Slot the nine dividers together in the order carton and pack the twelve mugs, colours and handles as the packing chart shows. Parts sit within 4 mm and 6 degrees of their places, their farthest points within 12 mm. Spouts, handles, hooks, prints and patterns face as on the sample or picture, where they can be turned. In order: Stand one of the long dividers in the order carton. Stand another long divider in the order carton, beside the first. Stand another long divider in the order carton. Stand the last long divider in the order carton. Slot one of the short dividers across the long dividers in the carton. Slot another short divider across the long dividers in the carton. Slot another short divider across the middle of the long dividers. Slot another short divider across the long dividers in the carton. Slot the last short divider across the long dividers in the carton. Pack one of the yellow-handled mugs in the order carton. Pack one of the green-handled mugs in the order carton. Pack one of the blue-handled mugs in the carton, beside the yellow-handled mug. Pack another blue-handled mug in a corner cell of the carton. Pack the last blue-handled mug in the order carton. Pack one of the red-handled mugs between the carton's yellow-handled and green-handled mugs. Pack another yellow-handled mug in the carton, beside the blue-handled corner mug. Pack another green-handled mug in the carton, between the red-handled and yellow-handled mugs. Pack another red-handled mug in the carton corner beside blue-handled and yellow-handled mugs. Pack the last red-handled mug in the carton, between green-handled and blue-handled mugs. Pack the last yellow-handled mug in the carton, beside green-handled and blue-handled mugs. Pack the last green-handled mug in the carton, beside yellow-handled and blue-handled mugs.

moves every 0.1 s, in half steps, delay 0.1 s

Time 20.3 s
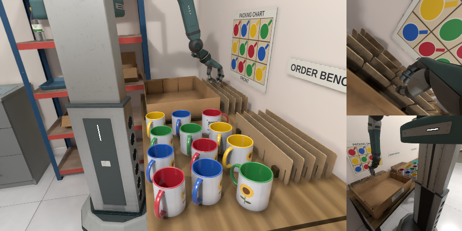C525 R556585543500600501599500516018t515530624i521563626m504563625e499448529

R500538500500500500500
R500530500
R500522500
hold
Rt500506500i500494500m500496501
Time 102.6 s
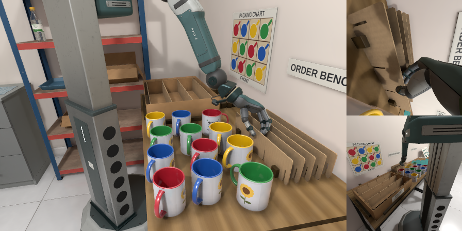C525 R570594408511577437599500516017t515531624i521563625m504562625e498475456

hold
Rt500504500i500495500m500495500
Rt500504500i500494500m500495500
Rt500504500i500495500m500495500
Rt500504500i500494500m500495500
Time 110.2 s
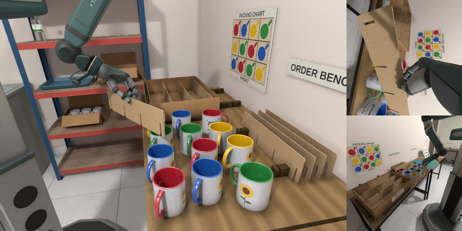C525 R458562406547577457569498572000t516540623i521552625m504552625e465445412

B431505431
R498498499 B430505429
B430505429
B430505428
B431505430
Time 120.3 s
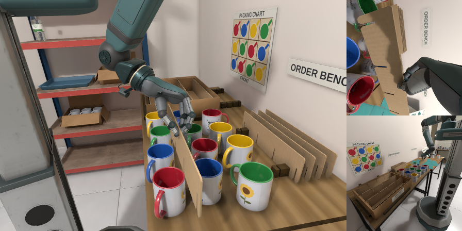C525 R496562353520577440595498530000t516540623i521552625m505551625e504445355

B459500500
B471500502
hold
B506500501
B522500504
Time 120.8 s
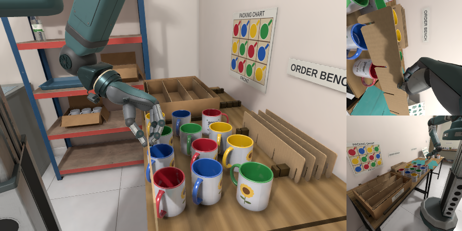C525 R485561346520577440596498529000t516540623i521552625m505551625e493445348

B529501507
B526501508
B514501505
hold
B500501500
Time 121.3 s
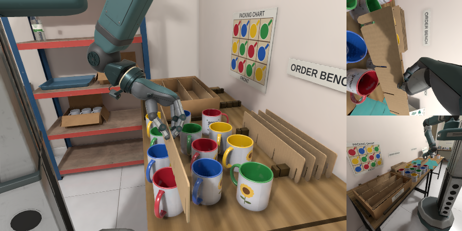C525 R496562354521577440595499531000t516540623i521552625m505551625e503445355

B501501499
B503501500
B504501500
B505501500
B506501500
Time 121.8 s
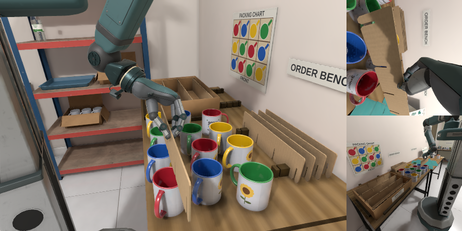C525 R497562354521577440595498531000t516540623i521552625m505551625e504445356

B507501501
B507501501
B508501500
B509501500
B509501500
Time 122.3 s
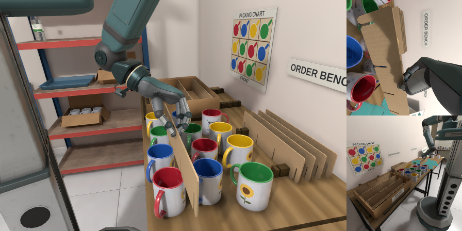C525 R500562357521577440595498532000t516540623i521552625m505551625e509445359

B509501500
B510501501
B510501501
B510501500
B511501500
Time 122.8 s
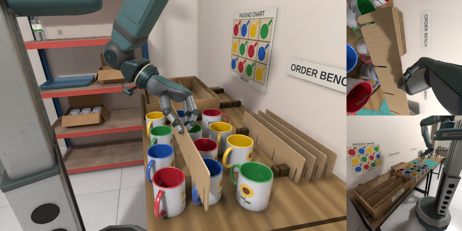C525 R505562360522577440595498532000t516540623i521552625m505551625e512445361

B511501501
B511501500
B510501500
B510501500
B510501501
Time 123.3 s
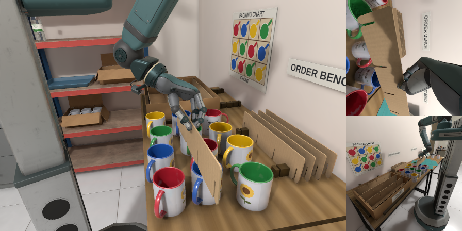C525 R510562363522577440595498533000t516540623i521552625m505551625e517445365

B510501501
B510500500
B509500500
B508500501
B508500501
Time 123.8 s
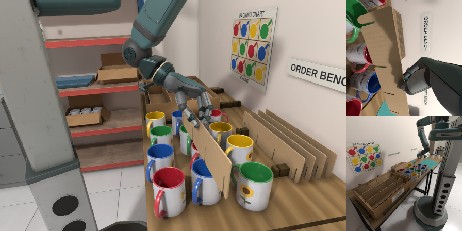C525 R515562366522577440594498533000t516540623i521552625m505551625e522445368

B507500501
B506500501
B506500501
B505500502
B504500501
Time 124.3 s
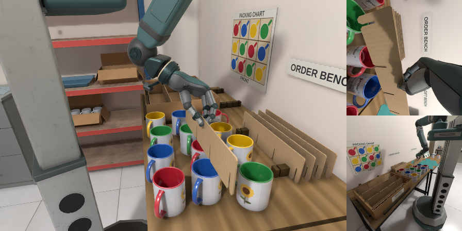C525 R518562368522577441594498533000t516540623i521552625m505551625e525445370

B503500501
hold
B501500501
hold
hold
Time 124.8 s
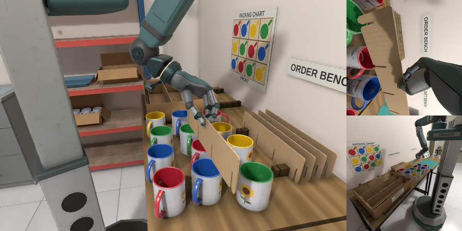C525 R519562369522577441594498533000t516540623i521552625m505551625e527445371

B500500500
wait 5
Rt502532483m501486491
hold
hold
Rm502488493
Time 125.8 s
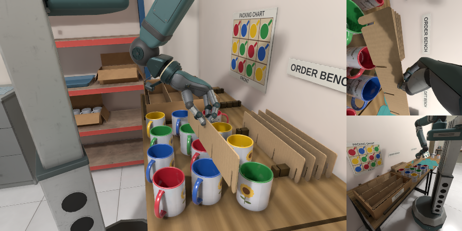C525 R519562369522577441594498533000t516540623i521552625m503551624e527445371

hold
hold
Rm499485491
hold
hold
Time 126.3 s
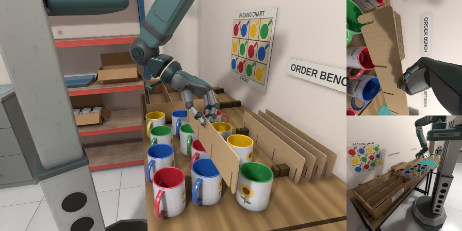C525 R519562369522577441594498533000t516540623i521552625m506551625e527445371

hold
B497500500
Rm500487491 B489500500
B479500501
B470500503
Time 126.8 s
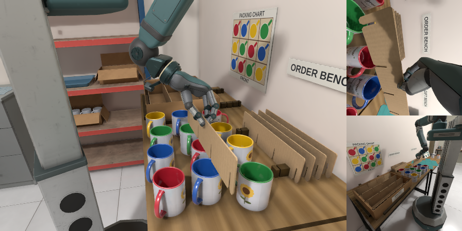C525 R516562367522577440595499533000t516540623i521552625m506551624e523445368

Rm499485491 B463500504
B455500504
B448499503
Rm500487492 B443499503
B438499501
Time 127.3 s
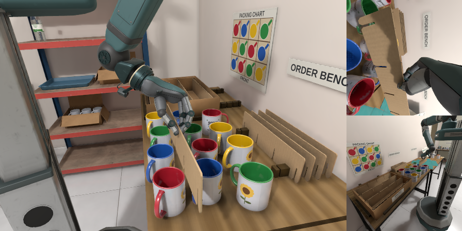C525 R499562357522577440594499533000t516540623i521552625m504551624e506445358

B434499500
Rm499486491 B432500500
B432500499
B432500500
B432499501
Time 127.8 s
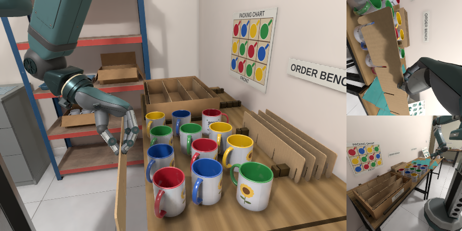C525 R465562336522577441594498533000t516540623i521552625m505551624e469445336

B435500500
B439500498
B445500499
B451500501
B458500500
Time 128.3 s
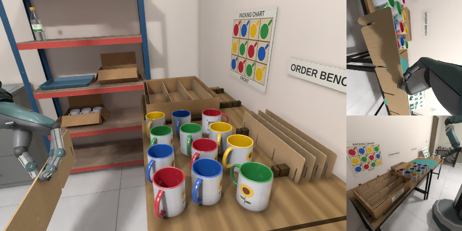C525 R436562318523577441594498533000t516540623i521552625m505551624e442445319

B465500500
B473500500
B483500500
B492500500
B502500499
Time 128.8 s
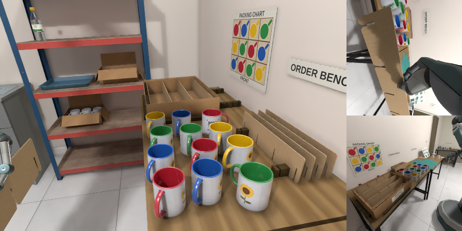C525 R423562311523577441594498533000t516540623i521552625m505551624e431445313

B512500499
B523500499
B533500499
B543499499
B551499499
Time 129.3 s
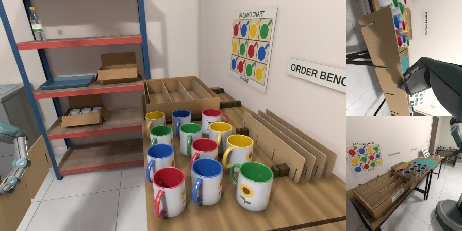C525 R431562316523577441594498534000t516540623i521552625m505551624e439445317

B557500501
B562500502
B565500501
Rm500487492 B566500501
B566500501
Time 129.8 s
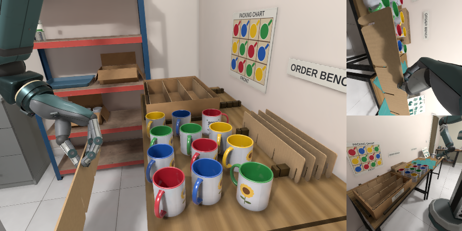C525 R458562332523577441594498534000t516540623i521552625m505551624e466445334

B564500501
Ri498476487m501489494 B560500501
B554500501
B547500501
Ri498476487m503491495 B539500501
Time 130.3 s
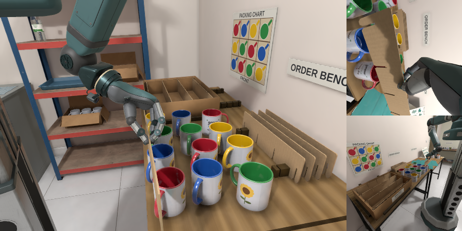C525 R489562352523577441594498534000t515540623i521552625m501551624e499445355

B529500501
B518500500
Rm503489494 B508500500
hold
B500500500
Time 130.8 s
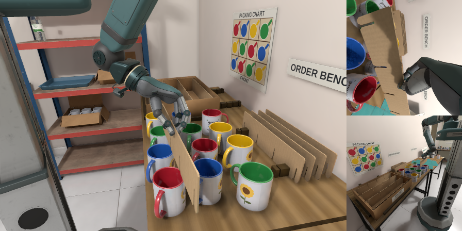C525 R499562358523577441594499534000t516540623i521552625m503551625e506445360

Rm501487493 B501500500
B503500500
Rm500486491 B505500500
Rt501532483i497477487m497483489 B505500500
Rm498484490 B506500500
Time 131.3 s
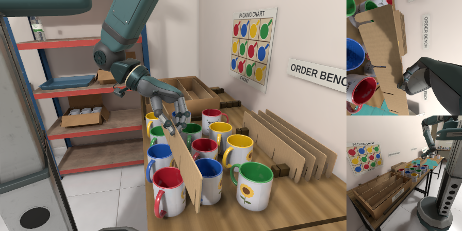C525 R499562359523577441594498534000t517540623i521552625m508552625e507445360

Rm501487492 B506500500
Ri497478488m502489494 B507500500
B508500500
Rm501487492 B509500500
Rm498484490 B509500500
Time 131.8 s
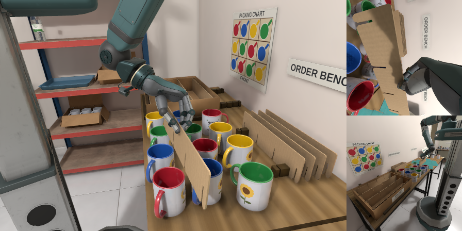C525 R502562360523577441594498534000t516540623i522551625m508552625e510445362

B509500500
Rt503532483m502489493 B510500500
B510500500
B511500500
B511500501
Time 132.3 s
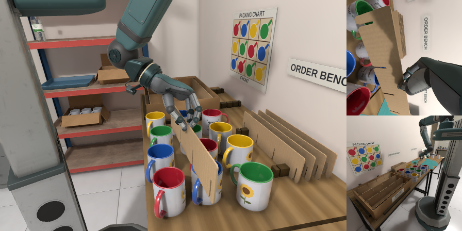C525 R507562363523577441594498534000t515540623i522551625m502551624e515445365

B511500501
B510500500
B510500500
B510500500
B511500500
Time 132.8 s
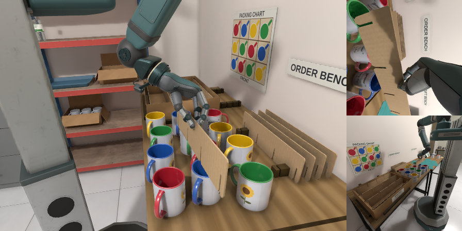C525 R512562367523577441594498534000t515540623i521551625m502551624e521445369

B510500500
B509500500
B509500500
B509500500
B508500500
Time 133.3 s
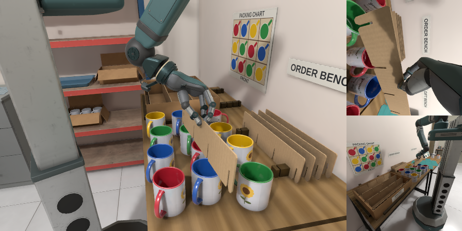C525 R516562369523577441594498534000t515540623i521551625m502551624e524445371

B507500500
B506500500
B506500500
Rt502532483i497477487m503489494 B505500500
B504500500
